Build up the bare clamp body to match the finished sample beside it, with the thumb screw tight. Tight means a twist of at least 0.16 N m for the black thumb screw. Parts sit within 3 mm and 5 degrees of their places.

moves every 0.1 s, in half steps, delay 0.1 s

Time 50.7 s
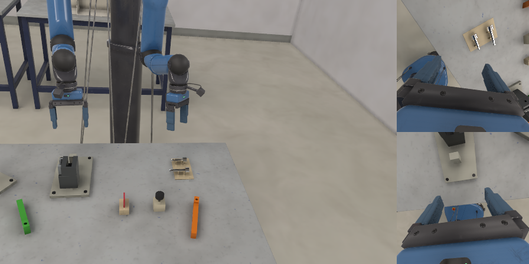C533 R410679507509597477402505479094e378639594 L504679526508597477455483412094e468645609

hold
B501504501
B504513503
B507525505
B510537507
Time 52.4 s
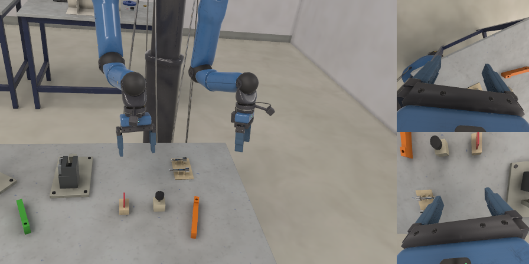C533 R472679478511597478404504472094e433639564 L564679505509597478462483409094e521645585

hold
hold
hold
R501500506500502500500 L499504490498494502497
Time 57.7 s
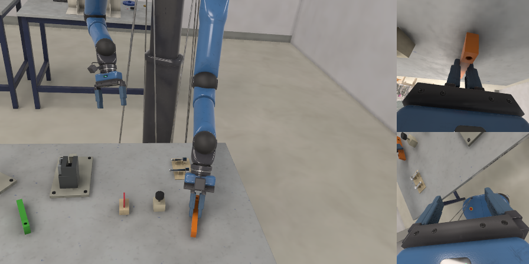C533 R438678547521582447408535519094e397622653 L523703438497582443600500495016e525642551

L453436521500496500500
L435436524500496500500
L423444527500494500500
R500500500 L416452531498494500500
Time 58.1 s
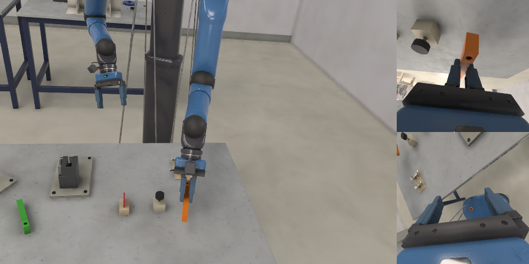C533 R438678547521582446408535519094e397622653 L511690443499582443600500499016e522643556

L412458533498496500500
L408462536500496500500
L408466536500494500500
L406470536500494500500
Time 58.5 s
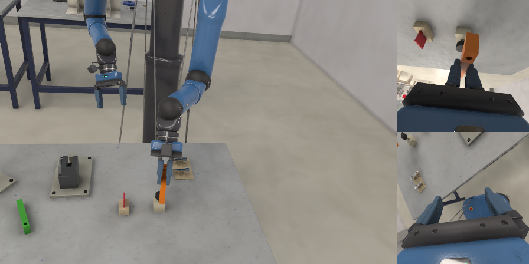C533 R438678547521582447408535519094e397622653 L489681451502582443600500504016e518644558

L404474536500496502500
L404476536500496502500
L406478536500496500500
L404480536500496500500
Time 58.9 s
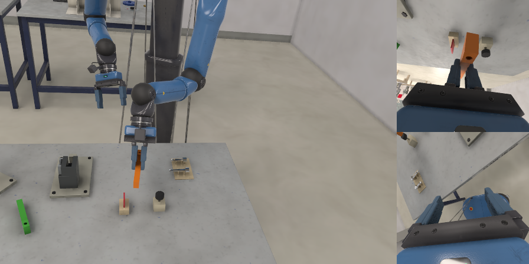C533 R438678547521582447408535519094e397622653 L471677458504582443600500507016e511642556

L404484536500494500500
L405486538500494500500
L405488538498496502500
L405494538498496502500
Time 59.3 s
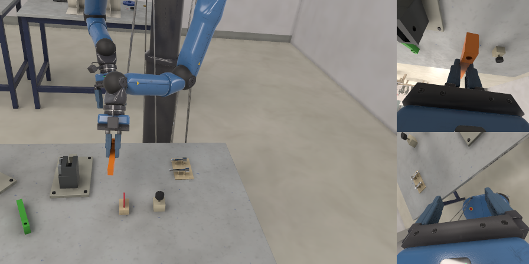C533 R438678547521582447408535519094e397622653 L447674467507582443599500512016e501639554

L406498536500496500500
L408504536502496500500
L414510535500496500500
L428514531500496502500
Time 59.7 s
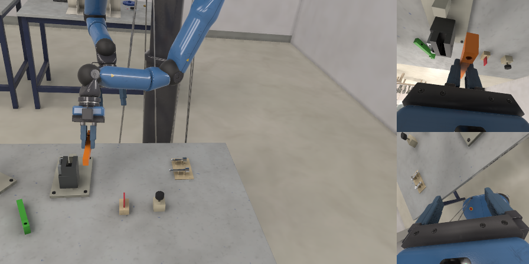C533 R438678547521582447408535519094e397622653 L427675474509582444599499516016e488634552

L445516522500496502500
L466514515
L479508511
L491502505
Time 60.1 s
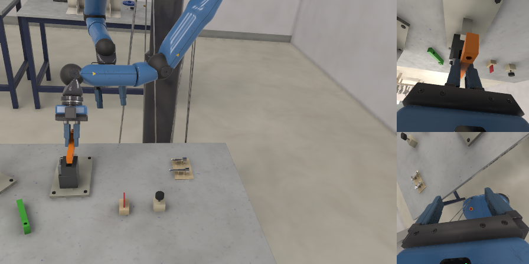C533 R438678547521582447408535519094e397622653 L418679478510582444598500518016e481630551

hold
hold
hold
L502502500498498500500
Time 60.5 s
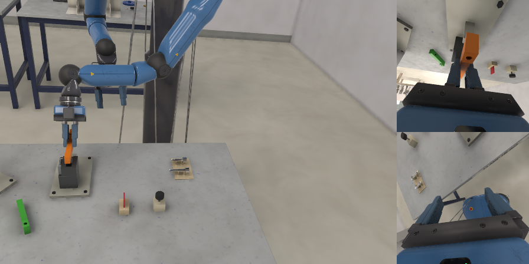C533 R438678547521582447408535519094e397622653 L418679478510582444598500517016e481630551

L502504498
L500504500497498505500
L500502500497500510500
L502504502498500512500
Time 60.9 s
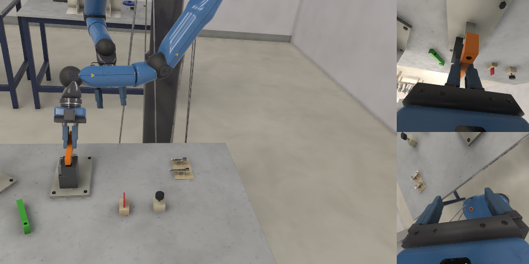C533 R438678547521582447408535519094e397622653 L418681477506582443598506519016e483631551

L504502501496500513500
L504500501497500508500
L504500501
L504498501
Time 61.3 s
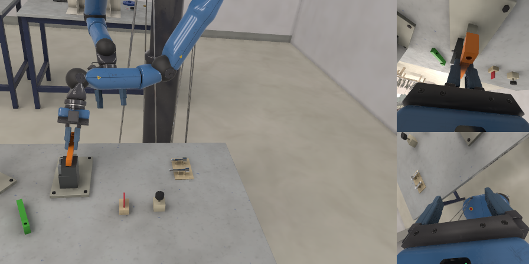C533 R438678547521582447408535519094e397622653 L418682478502581442598511519016e486633553

L507498503500500498500
L504500501501500494500
L502502502502498488500
L500502502502498488500
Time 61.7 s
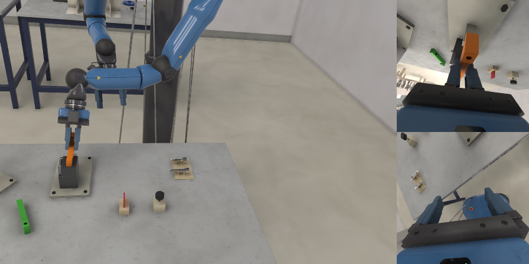C533 R437678547521582447408535519094e397622653 L419682478505581442598506518016e484632552

L500502502501500492500
L500502500501500494500
L500502500501498494500
L500504500
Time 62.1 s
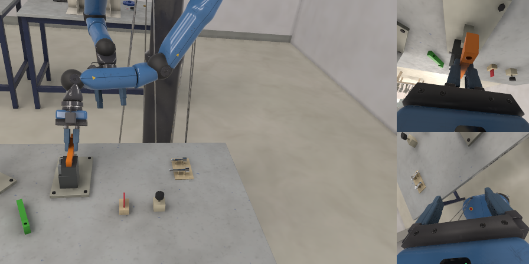C533 R438678547521582447408535519094e397622653 L418683477510582443598500519016e481630551

L500508502
L500508502
L500506500
L500506500
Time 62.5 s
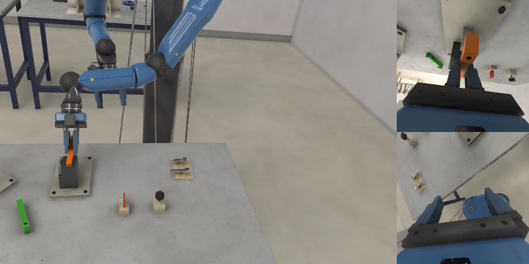C533 R438678547521582447408535518094e397622653 L418686477511582443598500519016e481630551

L500508500
L500508500
L502508500
L502506500
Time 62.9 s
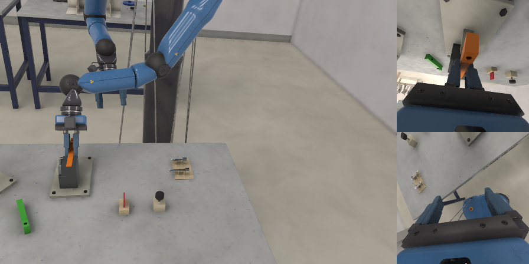C533 R438678547521582447408535519094e397622653 L418688477511582443598500519016e481629550

L502506500
L500502500
hold
hold
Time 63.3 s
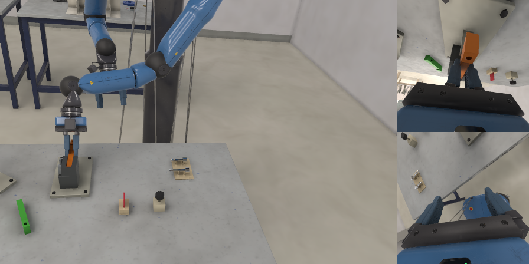C533 R438678547521582446408535518094e397622653 L418689477511582443598500519016e480629550

hold
L500498500
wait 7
L500500500500500500518
hold
hold
hold
hold
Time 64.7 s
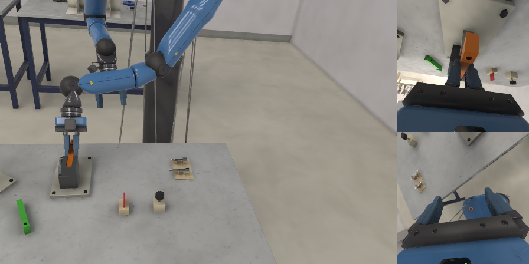C533 R438678547521582446408535519094e397622653 L418689477511582443598500519034e480629550

hold
L500498502
L500494502
L501490504
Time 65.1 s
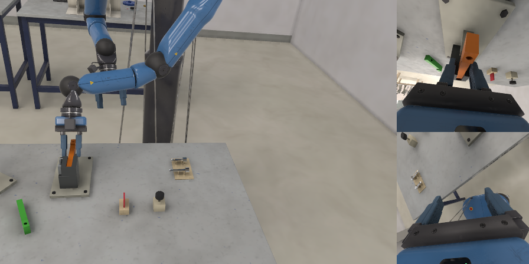C533 R438678547521582446408535519094e397622653 L418688477511582443598500519034e480629550

L503482506500500502500
L511474508501498506500
L526470510504492512500
L542468510505486518500
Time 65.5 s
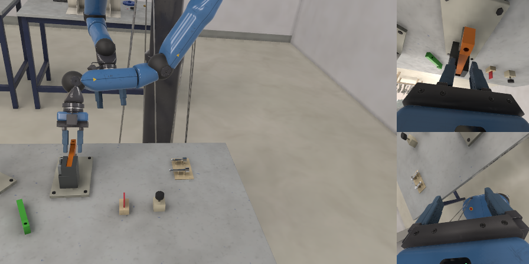C533 R438678547521582446408535518094e397622653 L421683479508583445598505522034e485633552

L560474511507480523500
L576484511510474529500
L589492511511472531500
L595498512513470532503
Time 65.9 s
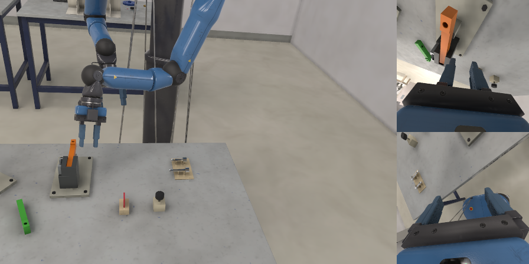C533 R438678547521582446408535518094e397622653 L437679482500587451589522539034e500640558

L595502512515468532500
L596504510515468532500
L595506512517468532500
L595506512518468530500
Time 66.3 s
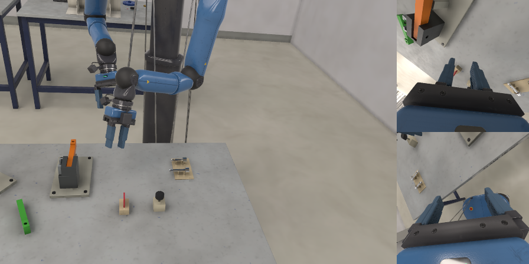C533 R438678547521582446408535518094e397622653 L460680485486591462566538565037e516645566

L595508512518468528500
L593510513520468527500
L593510513522466527500
L595512510522466527500
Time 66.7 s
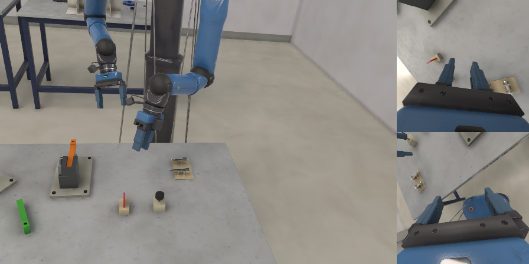C533 R438678547521582446408535518094e397622653 L479682487476592470543538582037e525646576

L595514510522468525500
L593514513524468523500
L593518513526468523500
L591522511528468522500
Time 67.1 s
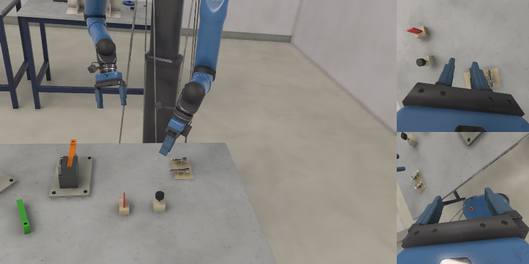C533 R438678547521582446408535518094e397622653 L499685490464591479514527595037e526646581

L586528510529470520500
L578532509527472518500
L564532507524476515500
L548530507520480511500
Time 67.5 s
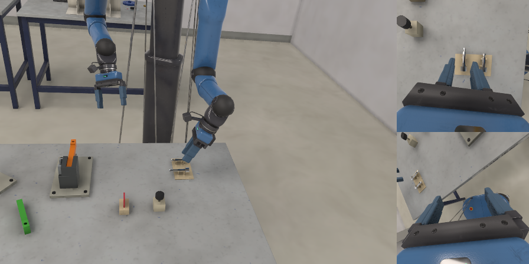C533 R438678547521582446408535518094e397622653 L516691492453588488490508599037e525646577

L529522504513486508500
L517516504509492505500
L506508501
L502502500
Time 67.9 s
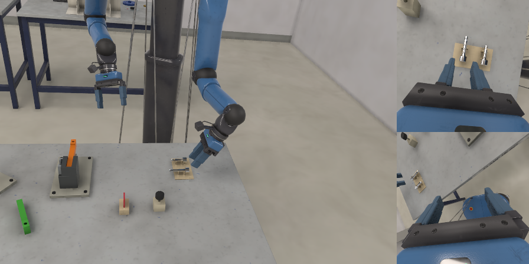C533 R438678547521582446408535518094e397622653 L521695493450586491483500598037e526646575

hold
hold
L498506500
L496514501
L494524501502500498500
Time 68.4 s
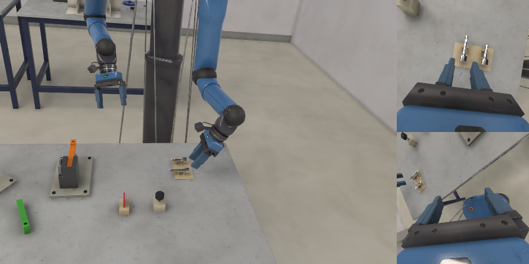C533 R438678547521582446408535518094e397622653 L520697493450586491483500598037e526646575

L492530499
L490534499500498500500
L492534499
L494526501
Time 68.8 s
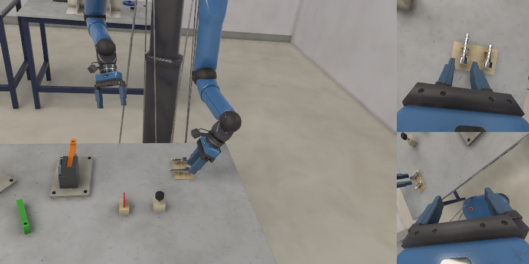C533 R438678547521582446408535519094e397622653 L518704493451587491482500598037e526646575

L496514501
L498506500
hold
hold
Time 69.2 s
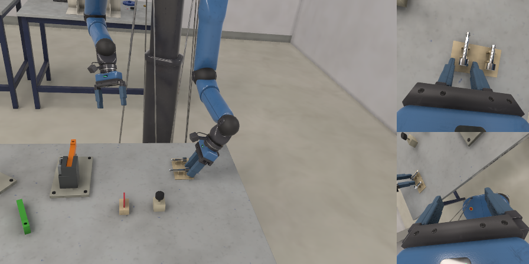C533 R438678547521582446408535519094e397622653 L518706493451587491482500598037e526646575

L500500500500500500463
hold
hold
hold
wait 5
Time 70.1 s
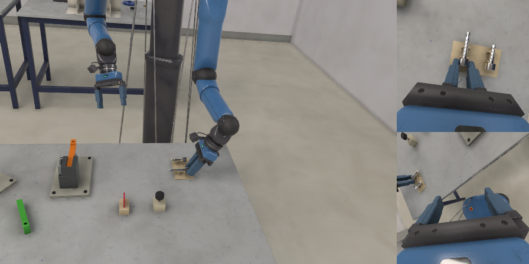C533 R438678547521582446408535519094e397622653 L518706493451587491482500598021e526646575

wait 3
L500496500
L500490500
L496482499
L490476497
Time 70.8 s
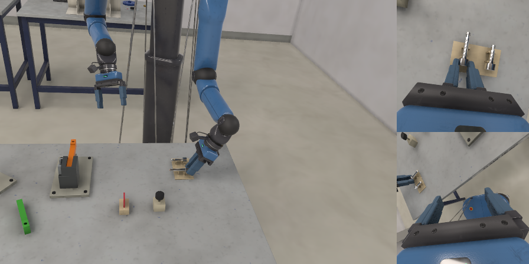C533 R438678547521582446408535519094e397622653 L518705493451587491482500598021e526646575

L476468491
L460464488
L443464482
L428468476
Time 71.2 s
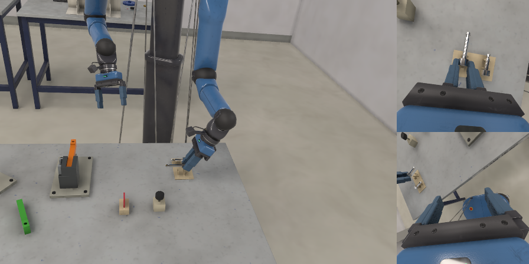C533 R438678547521582446408535519094e397622653 L511698491451587491482500598021e526646574

L417474472498500502500
L411478471
L409482471
L409486469501500504500
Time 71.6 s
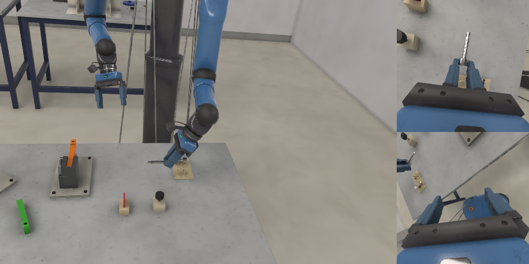C533 R438678547521582446408535519094e397622653 L493693485451587491482500598021e525646569

L409488469
L407488469
L407492471498500502500
L409494471
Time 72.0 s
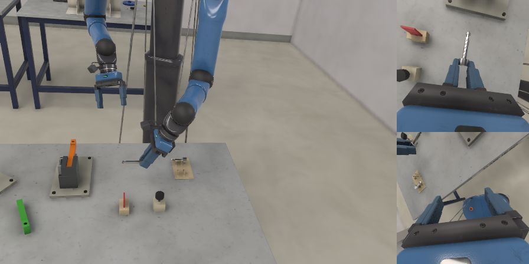C533 R438678547521582446408535519094e397622653 L472690478450586491482500598021e521644559

L411496471
L413498472
L426502478
L443502482500500502500
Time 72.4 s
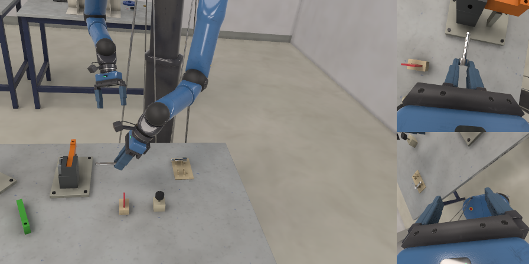C533 R438678547521582446408535519094e397622653 L453690472450586491482500598021e513641550

L462502487
L477502493498500502500
L490500497
hold
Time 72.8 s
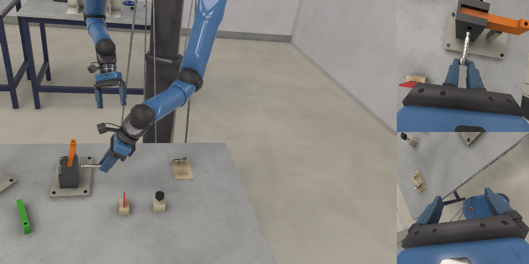C533 R438678547521582447408535519094e397622653 L445691470449585491482500598021e511639547

L500498500
hold
hold
L498498500501500496500
L494498501501498494500
